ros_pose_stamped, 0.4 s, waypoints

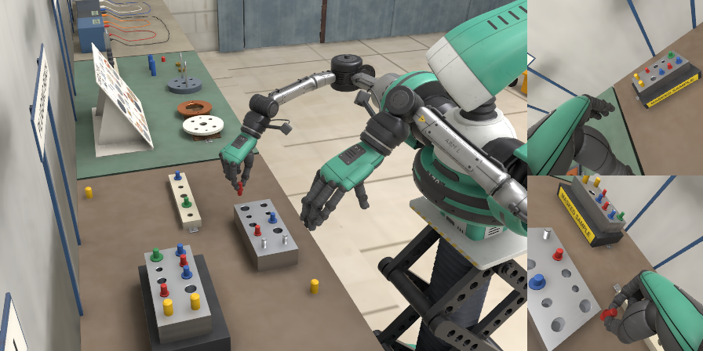R 478 -344 108, 2 1 -100, 92 40 2, 2, tips 15 34 124, 16 56 125, 7 44 64, -10 41 57, -21 40 52. L 458 137 331, 0 0 -100, -100 0 0, 96, tips 15 12 123, 21 -106 124, 4 -106 125, -13 -107 122, -28 -104 102. Base. Camera 869 822 880, -32 -80 -52, -93 37 0
right_pose: {position: {x: 0.4783, y: -0.3443, z: 0.1084}, orientation: {x: 0.549, y: 0.835, z: 0.010, w: 0.006}}
right_gripper: {position: 0.0017}
right_thumb: {thumb_x: 0.0149, thumb_y: 0.0336, thumb_z: 0.1238}
right_index: {index_x: 0.0162, index_y: 0.0563, index_z: 0.1254}
right_middle: {middle_x: 0.0067, middle_y: 0.0443, middle_z: 0.0640}
right_ring: {ring_x: -0.0098, ring_y: 0.0414, ring_z: 0.0571}
right_little: {little_x: -0.0212, little_y: 0.0402, little_z: 0.0520}
left_pose: {position: {x: 0.4581, y: 0.1370, z: 0.3313}, orientation: {x: 0.707, y: -0.707, z: 0.000, w: 0.000}}
left_gripper: {position: 0.0960}
left_thumb: {thumb_x: 0.0151, thumb_y: 0.0120, thumb_z: 0.1231}
left_index: {index_x: 0.0211, index_y: -0.1057, index_z: 0.1242}
left_middle: {middle_x: 0.0040, middle_y: -0.1062, middle_z: 0.1253}
left_ring: {ring_x: -0.0125, ring_y: -0.1069, ring_z: 0.1216}
left_little: {little_x: -0.0281, little_y: -0.1044, little_z: 0.1022}
base: {forward: 0.0000, left: 0.0000, turn_left: 0.000}

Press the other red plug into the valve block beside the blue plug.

right_pose: {position: {x: 0.4330, y: -0.2791, z: 0.1048}, orientation: {x: 0.513, y: 0.858, z: 0.013, w: 0.002}}
right_gripper: {position: 0.0000}
right_thumb: {thumb_x: 0.0159, thumb_y: 0.0454, thumb_z: 0.1210}
right_index: {index_x: 0.0178, index_y: 0.0454, index_z: 0.1216}
right_middle: {middle_x: 0.0067, middle_y: 0.0450, middle_z: 0.0630}
right_ring: {ring_x: -0.0104, ring_y: 0.0418, ring_z: 0.0567}
right_little: {little_x: -0.0210, little_y: 0.0406, little_z: 0.0516}
left_pose: {position: {x: 0.4582, y: 0.1370, z: 0.3313}, orientation: {x: 0.707, y: -0.707, z: 0.000, w: 0.000}}
